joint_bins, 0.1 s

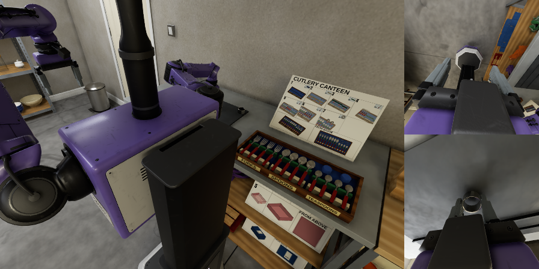R joints 93 14 -75 73 109 -91 37, 396 -667 898, 0 0 -100, -99 11 0, 42. L joints 146 2 41 71 8 -101 69, 523 38 1182, 0 0 -100, 0 -100 0, 94. Torso joints 759. Base. Camera -304 209 1486, 52 -60 -60, -74 -67 3

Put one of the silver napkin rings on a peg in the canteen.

131 126 123 135 129 123 125 87 128 128 128 128 128 128 128 255 128 128 128 128
